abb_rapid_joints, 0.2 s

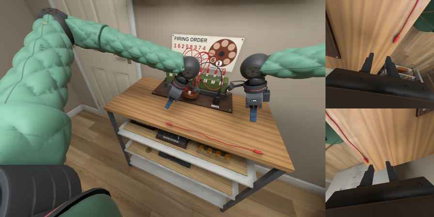R joints 123 36 -119 120 106 -92 -8, 630 -166 963, -5 -36 -93, 99 -14 1, 34. L joints 118 44 -115 127 100 -96 -6, 590 206 941, -4 36 -93, -99 -11 0, 34. Torso joints 535. Base. Camera 140 36 1305, 70 32 -64, 41 -91 0
T_ROB_R: MoveAbsJ [123.1,36.4,-119.5,120.1,105.7,-91.5,-7.6], vmax, fine, tool0;
T_ROB_R: g_MoveTo 34.5;
T_ROB_L: MoveAbsJ [117.8,43.8,-114.9,126.8,100.3,-95.8,-6.4], vmax, fine, tool0;
T_ROB_L: g_MoveTo 34.4;
Set_torso [535.1];
Set_base [0.0,0.0,0.0];

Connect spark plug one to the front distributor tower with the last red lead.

T_ROB_R: MoveAbsJ [123.2,35.3,-123.7,125.6,101.8,-95.1,-6.2], vmax, fine, tool0;
T_ROB_L: MoveAbsJ [117.3,38.3,-117.5,128.8,99.0,-99.8,-2.9], vmax, fine, tool0;
